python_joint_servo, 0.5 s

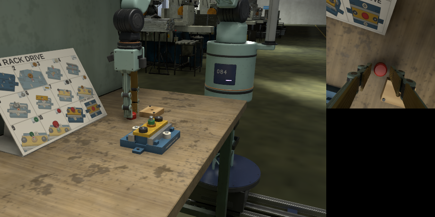R joints 14 55 94 0 31 66, 844 -201 37, -1 0 -100, -99 -17 1, 56. Torso joints 235. Base. Camera 1849 388 401, -87 -39 -30, -41 91 1
arm.servo_j([0.243, 0.966, 1.636, 0.001, 0.545, 1.154])
arm.gripper.move(0.056)
torso.move(0.235)
base.move(0.000, 0.000, 0.000)

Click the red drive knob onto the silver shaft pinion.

arm.servo_j([0.243, 0.970, 1.637, 0.001, 0.537, 1.146])
